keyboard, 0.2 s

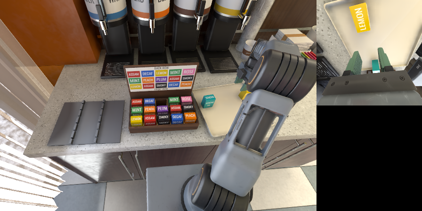R 407 526 523, -1 100 0, 21 0 -98, 43. Base. Head -4 53. Camera 646, 0 80 60, 100 0 0

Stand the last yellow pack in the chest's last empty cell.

> d40 f6 w12
